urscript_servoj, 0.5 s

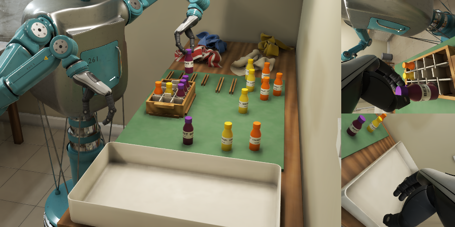R joints 42 60 -13 132 55 -95 17, 463 -327 1001, 9 -24 -97, 94 35 0, 42, tips 15 18 124, 21 75 126, 4 75 126. L joints 48 108 -40 129 144 -58 -114, 344 304 1017, 46 -21 -86, 41 91 0, 18, tips 15 -29 125, 21 -62 126, 4 -63 125. Torso joints 261. Base. Camera 1270 -1045 1560, -53 71 -46, 80 60 0
servoj([0.7395, 1.0452, -0.2326, 2.3014, 0.9614, -1.6627, 0.2951]) # right
rq_move(144) # right
set_thumb([0.015, 0.018, 0.124]) # right
set_index([0.021, 0.075, 0.126]) # right
set_middle([0.004, 0.075, 0.126]) # right
servoj([0.8402, 1.8765, -0.7013, 2.2510, 2.5085, -1.0139, -1.9869]) # left
rq_move(207) # left
set_thumb([0.015, -0.029, 0.125]) # left
set_index([0.021, -0.062, 0.126]) # left
set_middle([0.004, -0.063, 0.125]) # left
set_torso([0.261])
set_base([0.000, 0.000, 0.0000])

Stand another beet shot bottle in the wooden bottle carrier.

servoj([0.7405, 1.0448, -0.2335, 2.3011, 0.9607, -1.6633, 0.2950]) # right
rq_move(143) # right
set_middle([0.004, 0.076, 0.126]) # right
servoj([0.8038, 1.8482, -0.8037, 2.2536, 2.4555, -0.9385, -2.0578]) # left
rq_move(247) # left
set_thumb([0.018, -0.045, 0.121]) # left
set_index([0.020, -0.051, 0.122]) # left
set_middle([0.004, -0.060, 0.124]) # left
set_base([0.000, 0.000, 0.0001])
